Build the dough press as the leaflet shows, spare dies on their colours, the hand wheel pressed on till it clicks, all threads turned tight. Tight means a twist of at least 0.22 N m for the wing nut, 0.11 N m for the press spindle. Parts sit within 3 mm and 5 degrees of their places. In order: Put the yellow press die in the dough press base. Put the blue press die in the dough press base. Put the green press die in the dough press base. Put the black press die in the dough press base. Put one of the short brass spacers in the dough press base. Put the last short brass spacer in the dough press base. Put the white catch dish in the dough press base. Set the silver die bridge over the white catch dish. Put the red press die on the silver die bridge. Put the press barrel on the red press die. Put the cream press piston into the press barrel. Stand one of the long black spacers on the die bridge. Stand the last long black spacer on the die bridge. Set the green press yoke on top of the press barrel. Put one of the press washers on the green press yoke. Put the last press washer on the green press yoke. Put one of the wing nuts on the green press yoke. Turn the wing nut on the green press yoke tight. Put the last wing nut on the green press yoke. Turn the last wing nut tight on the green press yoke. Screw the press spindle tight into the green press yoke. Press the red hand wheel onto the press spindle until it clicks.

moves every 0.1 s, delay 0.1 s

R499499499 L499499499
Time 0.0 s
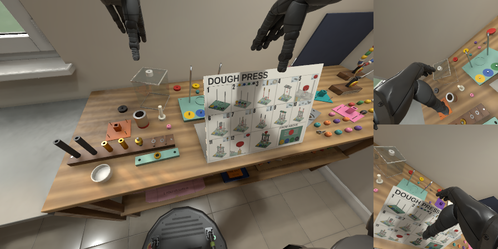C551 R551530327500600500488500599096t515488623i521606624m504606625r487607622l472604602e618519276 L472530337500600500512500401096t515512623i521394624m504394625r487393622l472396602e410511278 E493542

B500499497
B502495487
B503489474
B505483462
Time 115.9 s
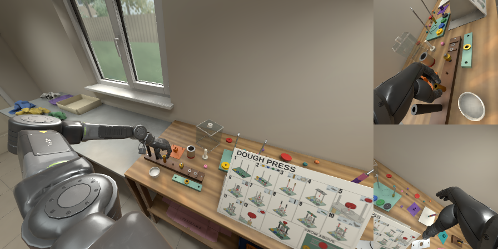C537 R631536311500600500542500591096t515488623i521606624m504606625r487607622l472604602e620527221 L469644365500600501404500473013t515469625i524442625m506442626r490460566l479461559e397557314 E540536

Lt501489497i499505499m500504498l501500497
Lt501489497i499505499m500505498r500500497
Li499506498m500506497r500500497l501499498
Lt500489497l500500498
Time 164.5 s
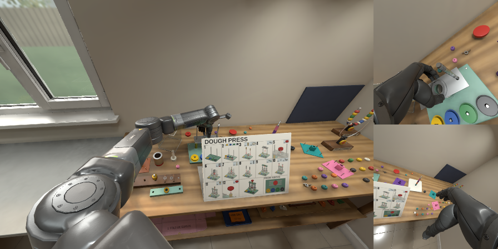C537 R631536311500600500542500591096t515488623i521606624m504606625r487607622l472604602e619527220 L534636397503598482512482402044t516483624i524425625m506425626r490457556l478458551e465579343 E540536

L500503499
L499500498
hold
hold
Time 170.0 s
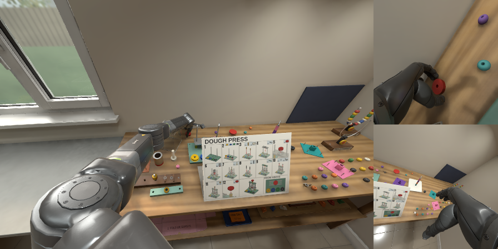C537 R631536311500600500542500591096t515488623i521606624m504606625r487607622l472604602e619527220 L504657431483598505475500403053t515487624i524419625m506419625r490460566l479461560e466585341 E540536

L500498499500499500500t500495500i500505500m500505500
Lt500496500i500505500m500504500
Lt500496500i500505500m500504500
L500498498t500496500i500505500m500504500
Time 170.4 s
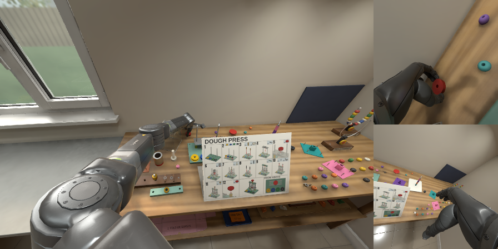C537 R631536311500600500542500591096t515488623i521606624m504606625r487607622l472604602e619527220 L504657431483598504475500403041t515481625i524426625m506425625r490460566l479461560e467585341 E540536

Li500501500m500501500
Lt501489498i500504499m500504499r500500498l500500498
Lt501481496i499508498m500507498r500500497l501500497
Lt501480495i499510498m500509497r500500497
Lt501479495i499511498m500511497r500500497l501499497
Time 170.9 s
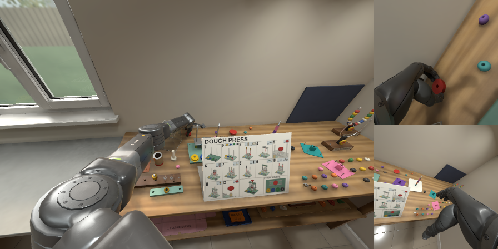C537 R631536311500600500542500591096t515488623i521606624m504606625r487607622l472604602e619527220 L504657431483598504475500403038t515479624i524427625m506426625r490460565l479461558e466585341 E540536

Lr500500497
Lt502480495r500500497l500500498
Lr500500497l500500498
hold
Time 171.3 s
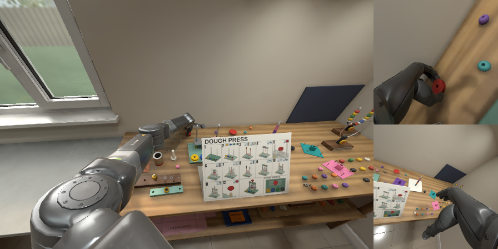C537 R631536311500600500542500591096t515488623i521606624m504606625r487607622l472604602e619527220 L504657431483598504475500403037t515479624i524427625m506427625r490460560l479460555e466585341 E540536

L500497498i498511498r500499497l500499498
L500488498
L501477497500501500500
L504462494501504500500r500499499l500499498e478483506
L508453490500507500500e476479506
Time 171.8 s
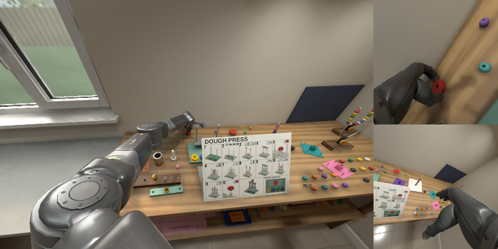C537 R631536311500600500542500591096t515488623i521606624m504606625r487607622l472604602e619527220 L504653431483598505475500403037t515479624i524427625m506427625r490459558l478459553e464584342 E540536

L515450483500511500500e475479504
L521452477500515500500r499499499
L525454474500517500500
L526455473499518500500
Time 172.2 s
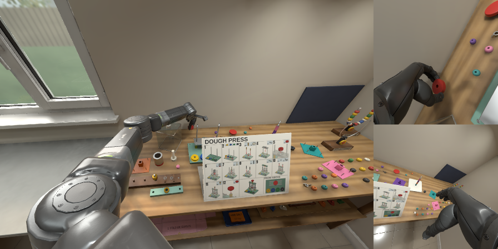C537 R631536311500600500542500591096t515488623i521606624m504606625r487607622l472604602e619527220 L510635425484598508461501408037t515479624i524427625m506427625r490458557l478458551e453576344 E540536

L526456473499518500500
L526456473499518500500
L526456473500518500500
L526455472500518500500
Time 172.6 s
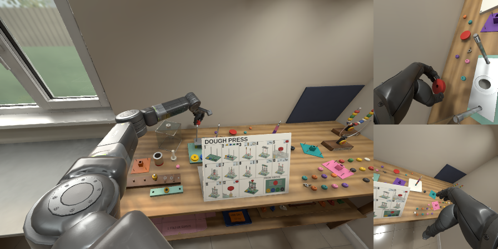C537 R631537311500600500542500591096t515488623i521606624m504606625r487607622l472604602e619527220 L520617415486598511440500420037t515479624i524427625m506427625r490458556l478458551e449571344 E540536

L525457473499517500500e505483503
L525461475499516499500
L518483481500512499500
L511506487500508500500
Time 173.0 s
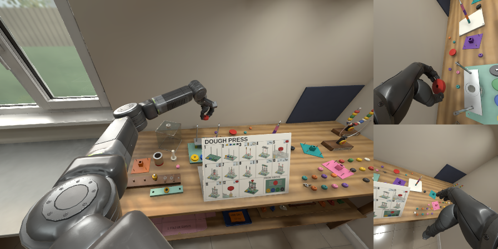C537 R631536311500600500542500591096t515488623i521606624m504606625r487607622l472604602e619527220 L531601405489598514422500437037t515479624i524427625m506427625r490458556l478458551e450565345 E540536

L504525494
L502532498
L500536499
L499536498
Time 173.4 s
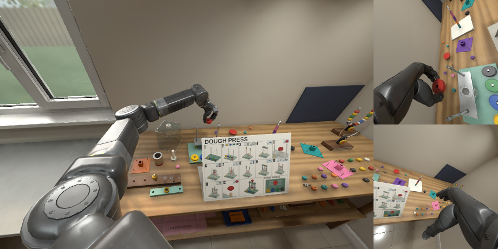C537 R631537311500600500542500591096t515488623i521606624m504606625r487607622l472604602e619527220 L534608402490598515418500443037t515479624i524427625m506427625r490458556l478458551e450568345 E540536

L499536496
L500534494
L500532488
L500529483
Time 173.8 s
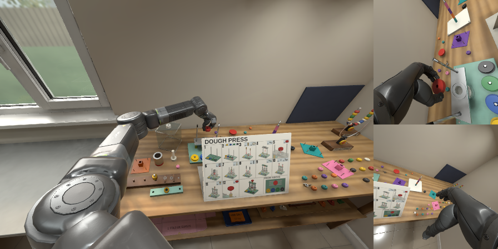C537 R631536311500600500542500591096t515488623i521606624m504606625r487607622l472604602e619527220 L534623401490598514418500442037t515479624i524427625m506427625r490458556l478458551e450574344 E540536

L499525483e494507497
L500520487
L499512492
hold
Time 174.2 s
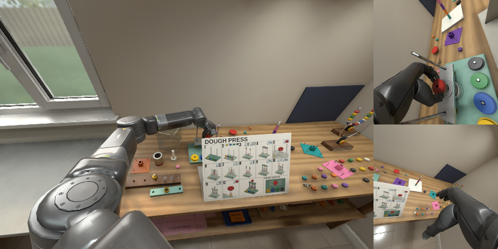C537 R631536311500600500542500591096t515488623i521606624m504606625r487607622l472604602e619527220 L534633396490598515418500443037t515479624i524427625m506427625r490458556l478458551e447577343 E540536

hold
hold
hold
L499499499499500499500
hold
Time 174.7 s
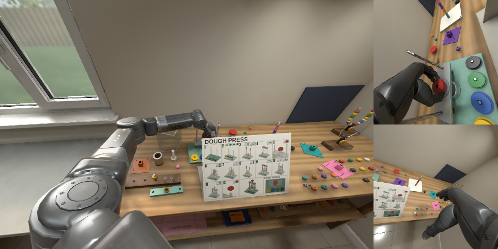C537 R631537311500600500542500591096t515488623i521606624m504606625r487607622l472604602e619527220 L534635395490598514418500442037t515479624i524427625m506427625r490458556l478458551e447578342 E540536

L499500499
L500501499500500499500
L500502499
L499503498
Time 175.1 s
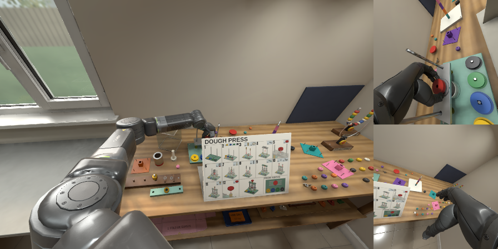C537 R631537311500600500542500591096t515488623i521606624m504606625r487607622l472604602e619527220 L534636395492599513418501442037t515479624i524427625m506427625r490458556l478458551e447578342 E540536

L499503498
L500502498
L500500499
L500500499
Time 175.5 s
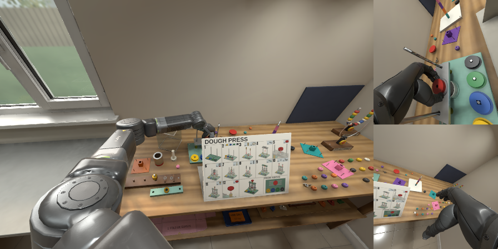C537 R631537311500600500542500591096t515488623i521606624m504606625r487607622l472604602e619527220 L534637395492599513418501442037t515479624i524427625m506427625r490458556l478458551e447579342 E540536

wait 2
Lt501490498i499506499m500505499
L500500499t500499500i500501500m500501500
Lt500501500i500499500m500499500
Lt500501500i500498500m500498500
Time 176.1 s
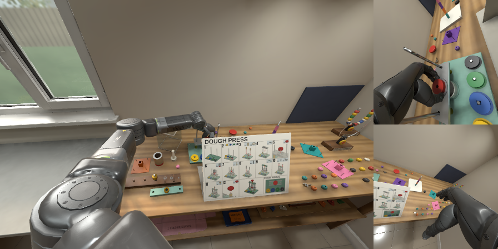C537 R631537311500600500542500591096t515488623i521606624m504606625r487607622l472604602e619527220 L534637395492599514418501442039t515480624i524427626m506426625r490458556l478458551e447579342 E540536

Lt500501500i500497500m500497500
Lt500502500i500496500m500497500
Lt500508500i500490500m500492500r500500503l500501503
L500498499t500510500i500485500m500491500r500501504
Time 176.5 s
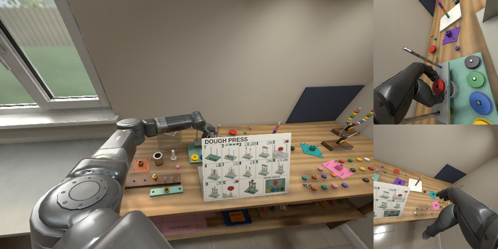C537 R631537311500600500542500591096t515488623i521606624m504606625r487607622l472604602e619527220 L534638395492599514418501442043t515482625i524425625m506423625r490458556l478458551e447579342 E540536

L500488501i500489500r501503504l501502506
L500477505i500497500r500501505
L501469511i500502500r500500504l500500503
L503467515r500499503l500500502
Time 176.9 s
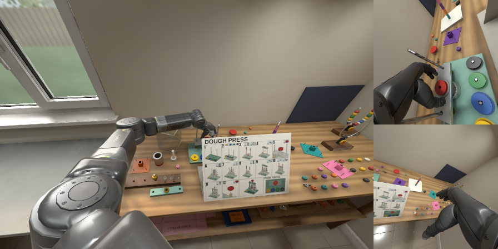C537 R631537311500600500542500591096t515488623i521606624m504606625r487607622l472604602e619527220 L534634396492599513418501442064t515492625i524412625m506415625r490460562l479461557e447578342 E540536

L505465513r500500502l500500502
L505463509r500500502
L503461504
L501460500
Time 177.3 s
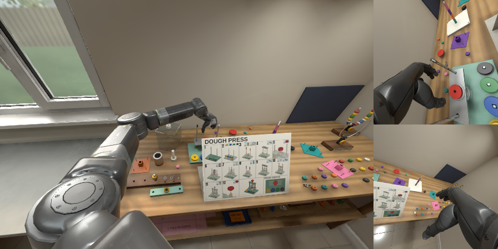C537 R631537311500600500542500591096t515488623i521606624m504606625r487607622l472604602e619527220 L535620402492599513418501442063t515492625i524414625m506414625r490460565l478460559e450573344 E540536

L500459499e502482503
L500460498
L499461498
L496463496
